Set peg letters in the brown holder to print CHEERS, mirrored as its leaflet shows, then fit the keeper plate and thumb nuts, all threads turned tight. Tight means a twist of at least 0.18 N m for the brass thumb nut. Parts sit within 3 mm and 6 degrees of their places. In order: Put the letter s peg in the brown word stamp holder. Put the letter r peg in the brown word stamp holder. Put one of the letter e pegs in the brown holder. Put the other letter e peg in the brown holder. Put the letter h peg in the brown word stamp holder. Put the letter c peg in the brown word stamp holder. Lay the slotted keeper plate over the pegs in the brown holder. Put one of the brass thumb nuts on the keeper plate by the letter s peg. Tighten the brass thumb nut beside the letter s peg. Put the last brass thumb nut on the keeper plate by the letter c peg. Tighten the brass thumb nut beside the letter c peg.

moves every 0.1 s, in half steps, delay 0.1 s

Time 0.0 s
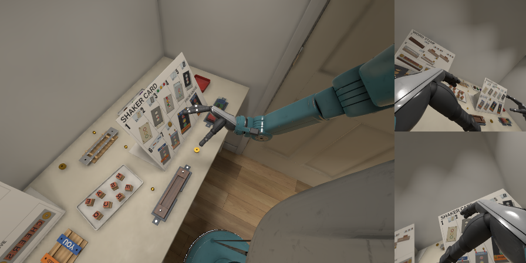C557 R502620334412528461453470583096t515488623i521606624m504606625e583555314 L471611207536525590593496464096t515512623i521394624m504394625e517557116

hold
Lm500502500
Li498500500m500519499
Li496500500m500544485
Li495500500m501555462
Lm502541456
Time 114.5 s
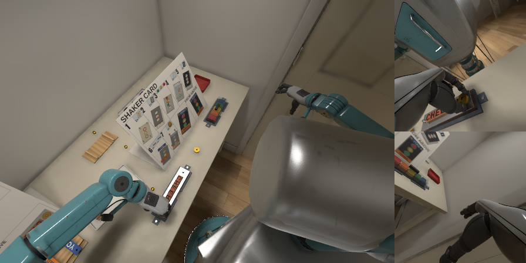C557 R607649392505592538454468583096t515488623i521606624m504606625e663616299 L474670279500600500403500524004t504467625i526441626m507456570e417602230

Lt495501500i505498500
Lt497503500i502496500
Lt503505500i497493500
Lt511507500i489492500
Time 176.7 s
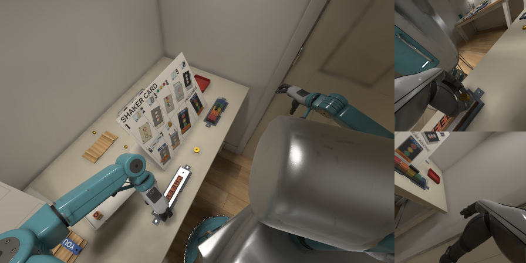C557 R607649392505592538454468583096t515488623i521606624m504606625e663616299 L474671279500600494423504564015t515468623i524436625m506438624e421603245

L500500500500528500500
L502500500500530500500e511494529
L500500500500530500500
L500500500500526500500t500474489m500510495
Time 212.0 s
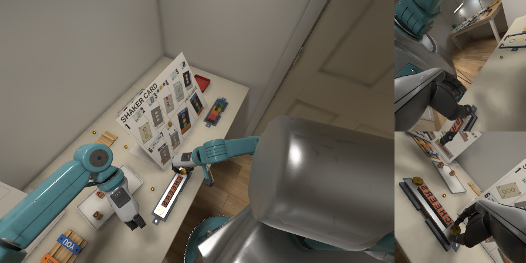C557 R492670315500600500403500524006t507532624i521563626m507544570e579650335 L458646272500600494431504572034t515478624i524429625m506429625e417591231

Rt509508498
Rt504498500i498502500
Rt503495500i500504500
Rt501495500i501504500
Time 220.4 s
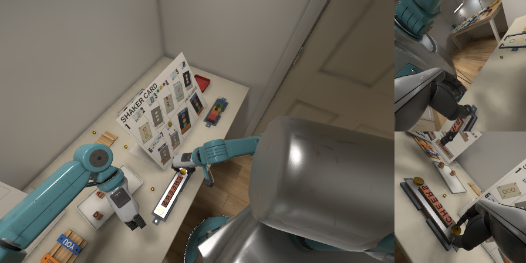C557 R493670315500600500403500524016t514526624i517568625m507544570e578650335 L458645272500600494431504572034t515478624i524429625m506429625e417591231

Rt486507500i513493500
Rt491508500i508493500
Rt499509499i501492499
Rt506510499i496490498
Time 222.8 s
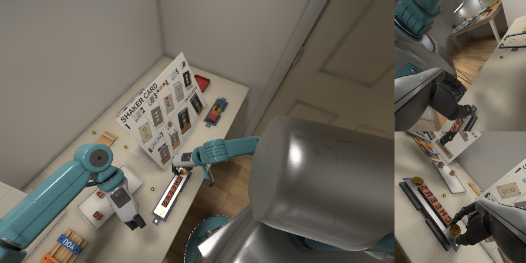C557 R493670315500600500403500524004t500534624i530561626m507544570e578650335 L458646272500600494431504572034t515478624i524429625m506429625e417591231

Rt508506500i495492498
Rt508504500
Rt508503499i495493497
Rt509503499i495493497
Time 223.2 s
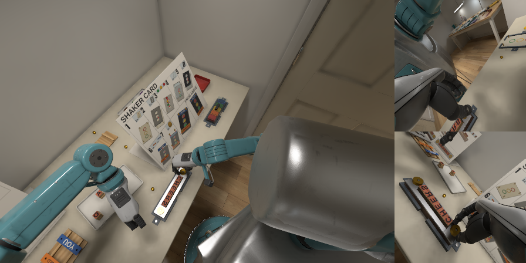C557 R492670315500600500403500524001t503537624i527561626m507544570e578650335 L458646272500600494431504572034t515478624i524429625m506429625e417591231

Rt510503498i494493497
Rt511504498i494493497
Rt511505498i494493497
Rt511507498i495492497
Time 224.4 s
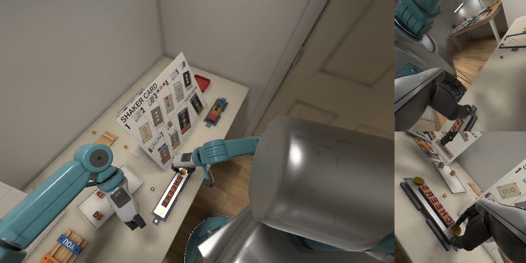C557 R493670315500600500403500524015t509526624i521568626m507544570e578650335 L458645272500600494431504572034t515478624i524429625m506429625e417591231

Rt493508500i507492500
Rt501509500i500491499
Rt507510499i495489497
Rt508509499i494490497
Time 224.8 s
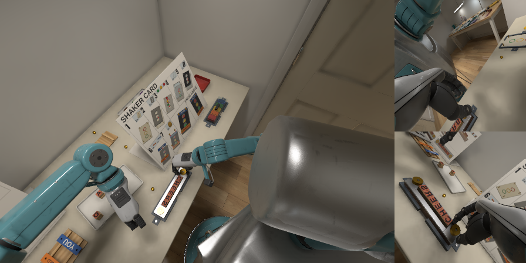C557 R492670315500600500403500524002t501535624i530560626m507544570e578650335 L458646272500600494431504572034t515478624i524429625m506429625e417591231

Rt507504500i495493498
Rt507503500i495494498
Rt509503499i495494497
Rt509503498i494494497
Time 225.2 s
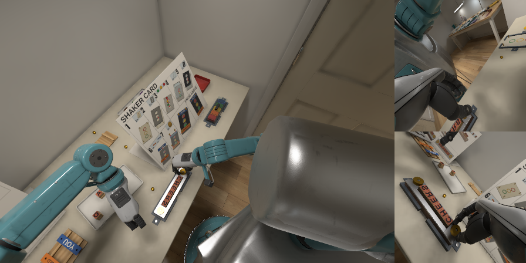C557 R492670315500600500403500524001t503536624i526561626m507544570e578650335 L458646272500600494431504572034t515478624i524429625m506429625e417591231

Rt510504498i494493497
Rt510505498i494493497
Rt510506498i495492497
Rt509508498i496492498
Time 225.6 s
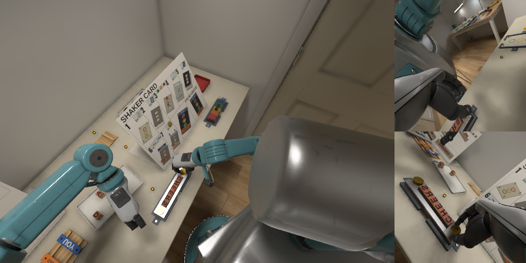C557 R493670315500600500403500524007t509531624i519563626m507544570e579650335 L458646272500600494431504572034t515478624i524429625m506429625e417591231

Rt508508498
Rt503497500i498502500
Rt502495500i499504500
Rt500495500i502504500
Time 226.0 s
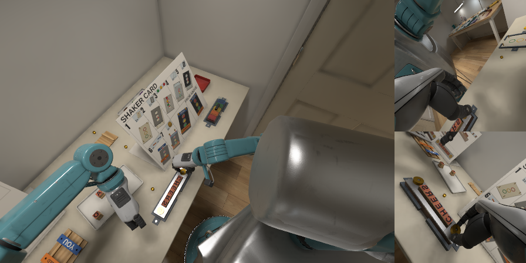C557 R493670315500600500403500524011t514529624i515565626m507544570e579650335 L458645272500600494431504572034t515478624i524429625m506429625e417591231

Rt494498500i507502500
Rt488502500i512498500
Rt486506500i513494500
Rt490508499i509493499
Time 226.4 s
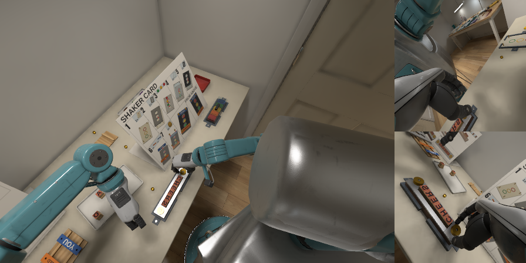C557 R493670315500600500403500524014t506527624i525567626m507544570e578650335 L458645272500600494431504572034t515478624i524429625m506429625e417591231

Rt497509500i502492499
Rt504510499i496490498
Rt508510499i494489497
Rt508505500i495493498
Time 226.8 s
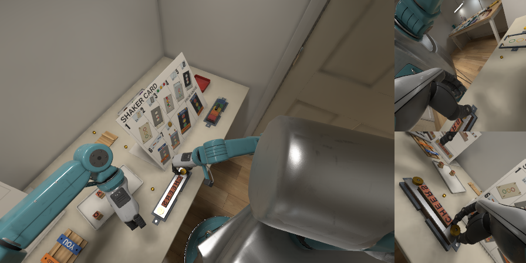C557 R492670315500600500403500524000t501537624i529559625m507544570e578650335 L458646272500600494431504572034t515478624i524429625m506429625e417591231

Rt508503500
Ri496494498
Rt509503499i495494498
Rt510504498i494494497
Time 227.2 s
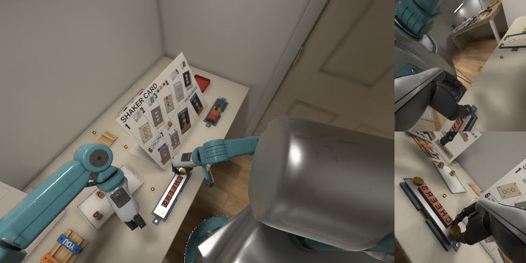C557 R492670315500600500403500524002t503535624i526560626m507544570e578650335 L458646272500600494431504572034t515478624i524429625m506429625e417591231

Rt511504498i494494497
Rt511506498i494493497
Rt510507498i495492498
Rt509508498
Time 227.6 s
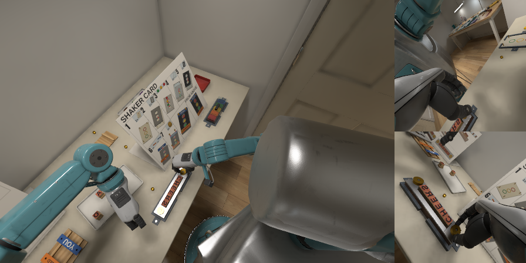C557 R493670315500600500403500524008t510531624i519564625m507544570e579650335 L458646272500600494431504572034t515478624i524429625m506429625e417591231

Rt505499500i498501500
Rt503496500i499504500
R500500498t502495500
Rt497497500i504503500
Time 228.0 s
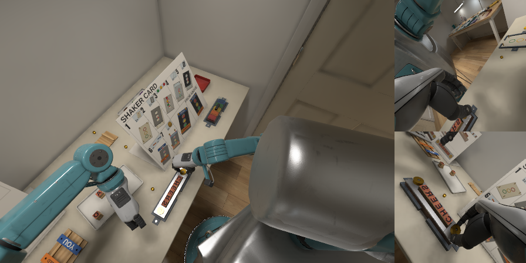C557 R493670315500600500403500524013t515527624i515567626m507544570e579650335 L458645272500600494431504572034t515478624i524429625m506429625e417591231

Rt490501500i510499500
Rt486505500i514495500
Rt487507499i512493499
Rt494508499i505493499
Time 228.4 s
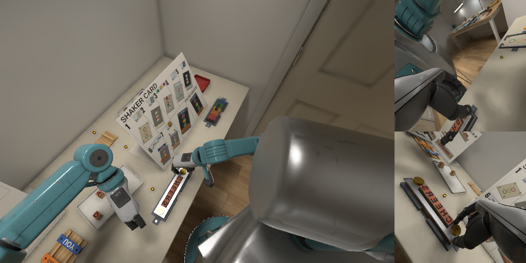C557 R493670315500600500403500524011t503528624i527565626m507544570e579650335 L458645272500600494431504572034t515478624i524429625m506429625e417591231

Rt502509499i498491498
Rt507510500i494489498
Rt509506500
hold
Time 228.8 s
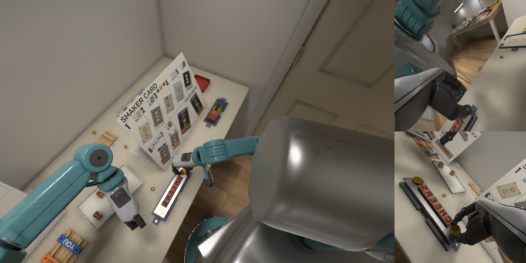C557 R493670315500600500403500524000t502536624i528559625m507544570e578650335 L458645272500600494431504572034t515478624i524429625m506429625e417591231

Rt508504499i496494497
Rt508504499i494494497
Rt510504499i494494497
Rt511505498i494494497
Rt511506498i494493497
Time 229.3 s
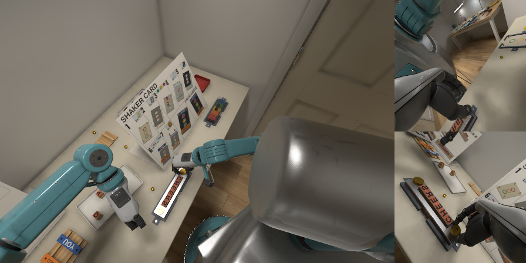C557 R493670315500600500403500524004t504534624i524562626m507544570e578650335 L458646272500600494431504572034t515478624i524429625m506429625e417591231

Rt510507498i494492498
Rt509508498
Rt505499500i497500500
Rt503497500i499502500
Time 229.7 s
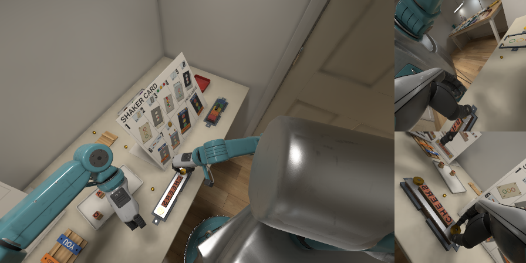C557 R493670315500600500403500524009t512530624i516564626m507544570e579650335 L458645272500600494431504572034t515478624i524429625m506429625e417591231

Rt502495499i499504499
Rt499497499i502503499
Rt493499500i508501500
Rt487504500i512497500
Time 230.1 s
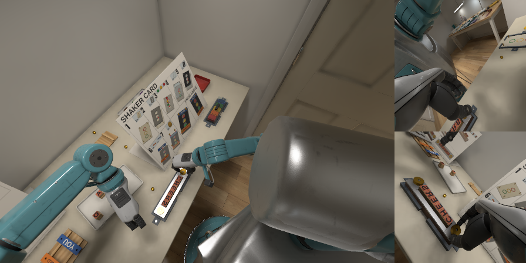C557 R493670315500600500403500524015t514526624i516568625m507544570e579650335 L458645272500600494431504572034t515478624i524429625m506429625e417591231

Rt486507500i513493500
Rt491508500i508493500
Rt499508500i501492499
Rt506510499i496490498
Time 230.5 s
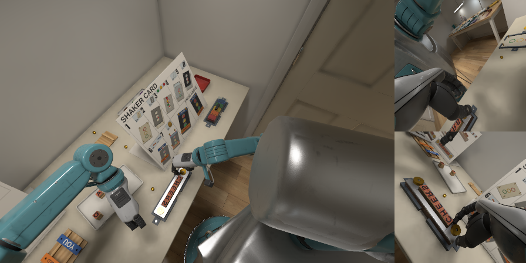C557 R493670315500600500403500524007t500531624i530563626m507544570e579650335 L458645272500600494431504572034t515478624i524429625m506429625e417591231

Rt508510499i494489497
Rt508505500i496493498
Ri495493498
Rt509503499
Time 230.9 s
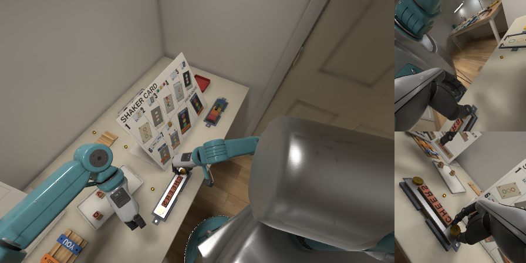C557 R492670315500600500403500524000t502537624i528560625m507544570e578650335 L458646272500600494431504572034t515478624i524429625m506429625e417591231

Rt510503499i494494498
Rt511504498i494494497
Rt511505498i493493497
Rt511506498i494492497
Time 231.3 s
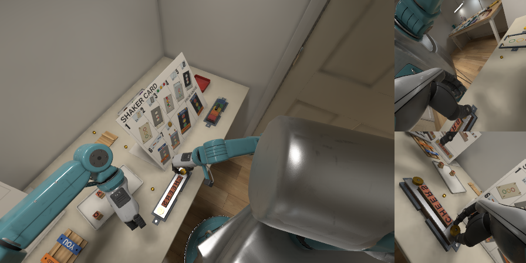C557 R492670315500600500403500524005t506533624i523562626m507544570e579650335 L458646272500600494431504572034t515478624i524429625m506429625e417591231

Rt510507498i495492497
hold
Rt504498500i498502500
Rt503495500i500504500
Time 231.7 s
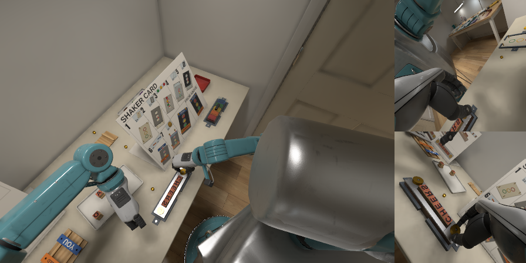C557 R493670315500600500403500524008t513531624i515564625m507544570e579650335 L458646272500600494431504572034t515478624i524429625m506429625e417591231

Rt501495500i501504500
Rt496497500i506502500
Rt489501500i511498500
Rt486506500i514494500
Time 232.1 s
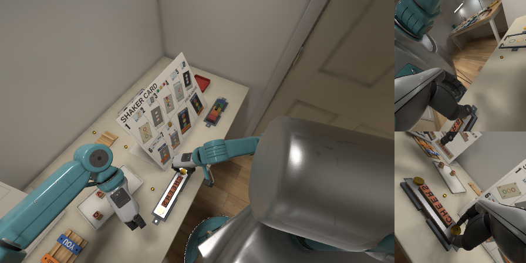C557 R493670315500600500403500524015t514526624i517568625m507544570e579650335 L458645271500600494431504572034t515478624i524429625m506429625e417591231

Rt489508500i510493500
Rt496508499i504493499
Rt503509499i497491498
Rt507510499i494489497
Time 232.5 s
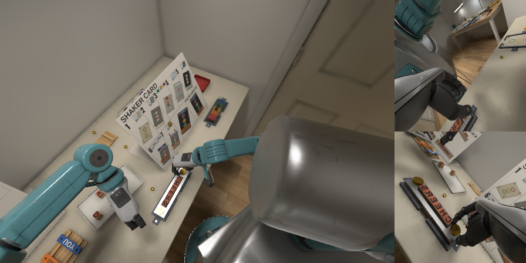C557 R493670315500600500403500524006t500533624i531563626m507544570e578650335 L458646272500600494431504572034t515478624i524429625m506429625e417591231

Rt508506500i495492498
Ri495493498
Rt508503500i495493498
Rt509503499i495493497
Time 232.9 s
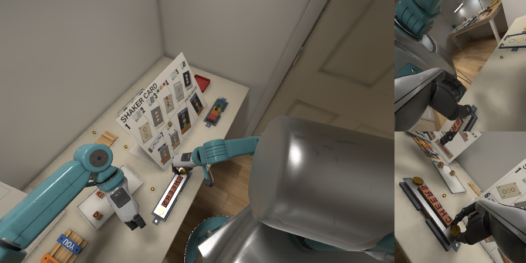C557 R492670315500600500403500524001t502537624i528560626m507544570e578650335 L458646272500600494431504572034t515478624i524429625m506429625e417591231

Rt510503498i494493497
Rt511504498i494493497
Rt511505498i494493497
Rt510506498i495492497
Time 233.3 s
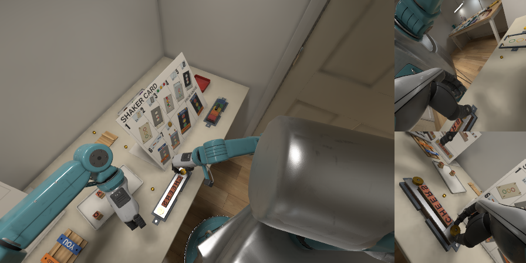C557 R492670315500600500403500524006t506533623i522563626m507544570e578650335 L458646272500600494431504572034t515478624i524429625m506429625e417591231

Rt509507498
Rt505498500i497500500
Rt504496500i499504500
Rt503495500i500505500
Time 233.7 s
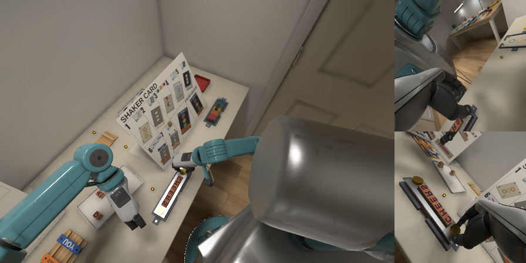C557 R493670315500600500403500524009t512530624i516564625m507544570e579650335 L458646272500600494431504572034t515478624i524429625m506429625e417591231

Rt498497500i503503500
R500502500t491500500i509500500
Rt486504500i513495500
Rt487507500i513493500
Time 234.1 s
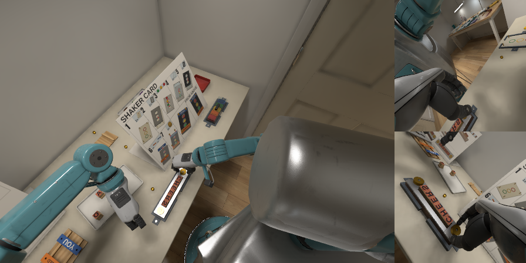C557 R493670315500600500403500524015t511526624i519568625m507544570e579650335 L458645272500600494431504572034t515478624i524429625m506429625e417591231

Rt493508500i506492500
Rt501509500i500492499
Rt507510499i495489497
Rt507509499i494490497
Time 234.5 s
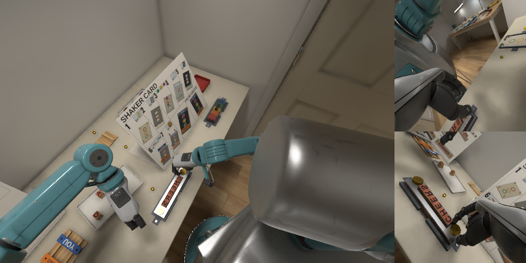C557 R493670315500600500403500524003t500534624i530561626m507544570e579650335 L458646272500600494431504572034t515478624i524429625m506429625e417591231

Rt507504500i495492498
Rt508503500i495493498
Rt509503499i495493497
Rt510503499i494493497
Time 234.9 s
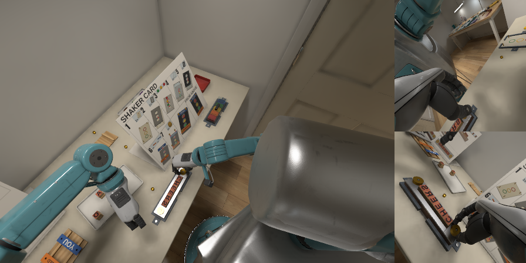C557 R492670315500600500403500524001t503537624i527560626m507544570e579650335 L458646272500600494431504572034t515478624i524429625m506429625e417591231

Rt511504498i494493497
Rt511505498i494493497
Rt511506498i495492497
Rt510507498i496491497
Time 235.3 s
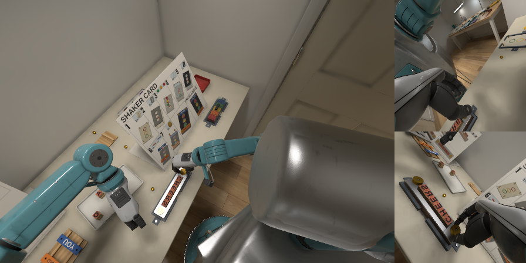C557 R492670315500600500403500524006t508532624i521563626m507544570e579650335 L458646272500600494431504572034t515478624i524429625m506429625e417591231

hold
Rt504497500i498502500
Rt503494500i499505500
Rt501495500i501505500
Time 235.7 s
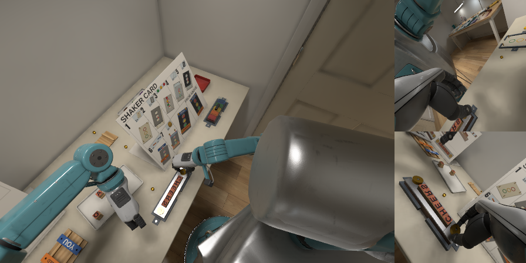C557 R493670315500600500403500524009t512530624i516564625m507544570e579650335 L458646272500600494431504572034t515478624i524429625m506429625e417591231

Rt494498500i506501500
Rt488503500i511497500
Rt486506500i513494500
Rt491508500i510493500
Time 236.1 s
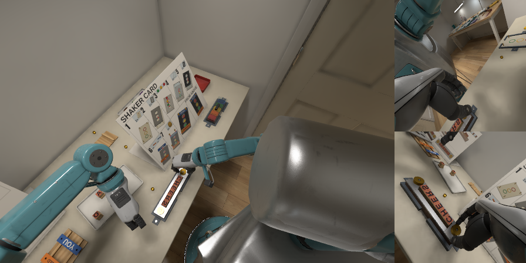C557 R493670315500600500403500524014t508526624i521568626m507544570e579650335 L458645272500600494431504572034t515478624i524429625m506429625e417591231

Rt498508500i503492499
Rt505510499i497490498
Rt508510499i494489497
Rt508505500i495492498
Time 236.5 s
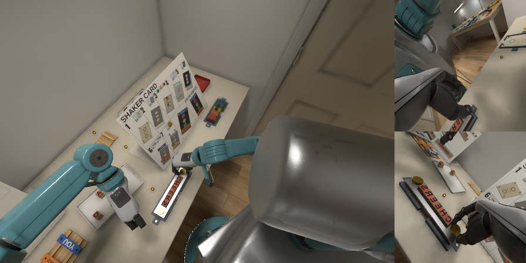C557 R492670315500600500403500524001t501536624i530560625m507544570e579650335 L458646272500600494431504572034t515478624i524429625m506429625e417591231

Ri495493498
Rt508503499i495493497
Rt509503499i494493497
Rt510503498i494493497
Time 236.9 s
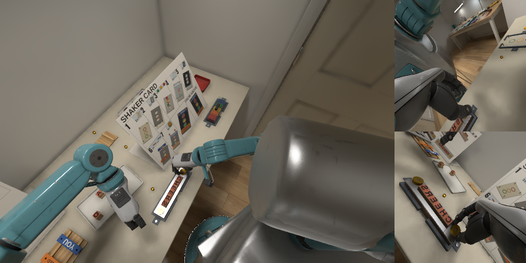C557 R492670315500600500403500524001t503536624i527561626m507544570e579650335 L458646272500600494431504572034t515478624i524429625m506429625e417591231

Rt511504498i494493497
Rt511506498i494493497
Rt510507498i495492497
Rt509508498
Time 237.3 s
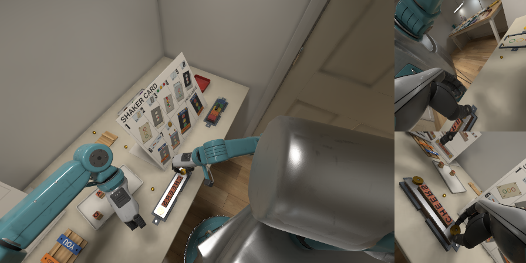C557 R492670315500600500403500524008t509531624i519564625m507544570e579650335 L458646272500600494431504572034t515478624i524429625m506429625e417591231

Rt504498500i498501500
Rt502495500i499504500
Rt501495500i500504500
Rt496497500i504502500
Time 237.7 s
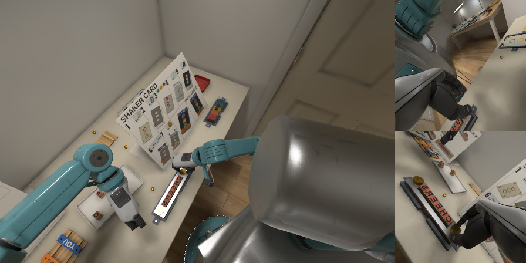C557 R493670315500600500403500524012t515528624i515566625m507544570e579650335 L458645272500600494431504572034t515478624i524429625m506429625e417591231

Rt490501500i510499500
Rt486505500i514495500
Rt487507500i512493500
Rt494508500i505493500
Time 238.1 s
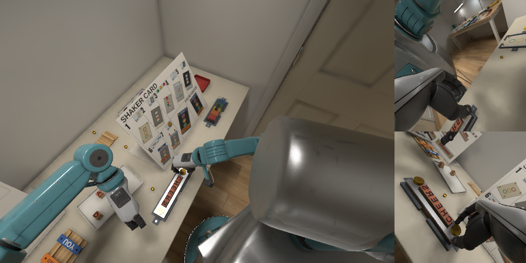C557 R493670315500600500403500524013t506527624i525566626m507544570e579650335 L458645272500600494431504572034t515478624i524429625m506429625e417591231

Rt502509499i498491498
Rt508510499i494489497
Rt509507500
Rt507504500i496493498
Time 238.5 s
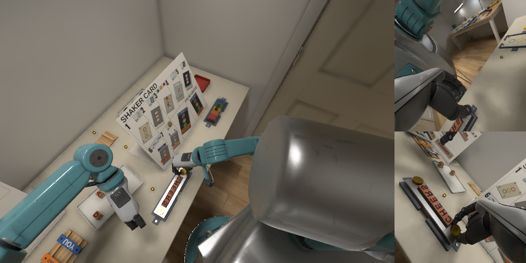C557 R492670315500600500403500524000t502537624i529559625m507544570e579650335 L458646272500600494431504572034t515478624i524429625m506429625e417591231

Rt508503499i496494498
Rt509503499i495494498
Rt510503499i494494498
Rt510504498i493494497
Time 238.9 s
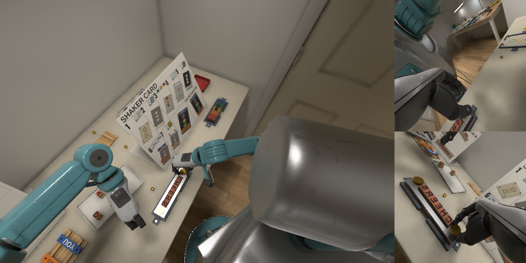C557 R492670315500600500403500524002t504535624i526561626m507544570e579650335 L458646272500600494431504572034t515478624i524429625m506429625e417591231

Rt511505498i494493497
Rt510506498i494492497
Rt509508498
Rt505499500i497500500
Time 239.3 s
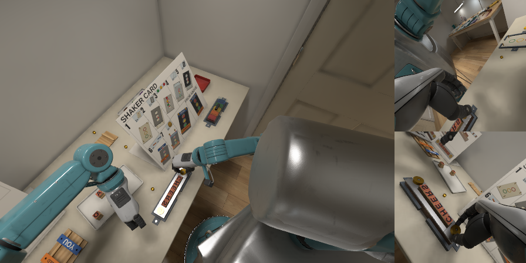C557 R493670315500600500403500524008t511531624i518564625m507544570e579650335 L458646272500600494431504572034t515478624i524429625m506429625e417591231

Rt503497500i499503500
Rt502495500i500505500
Rt498496500i502503500
Rt492499500i507501500
